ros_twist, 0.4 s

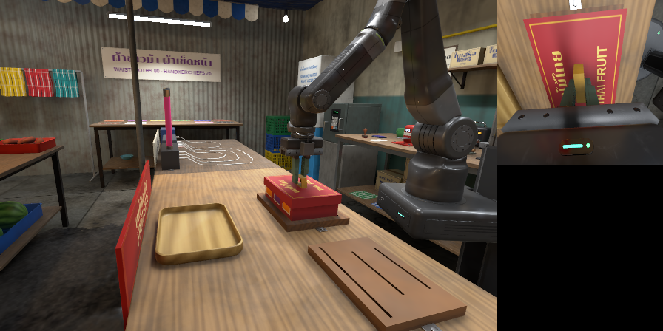R 471 55 97, 0 0 -100, -94 -35 0, 15. Base. Camera 569 815 316, 6 -97 -24, -100 -7 1

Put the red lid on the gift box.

twist: {linear: {x: 0.000, y: 0.000, z: -0.033}, angular: {x: 0.00, y: 0.00, z: 0.00}}
gripper: {position: 0.036}
cmd_vel: {linear: {x: 0.000, y: 0.000}, angular: {z: 0.000}}
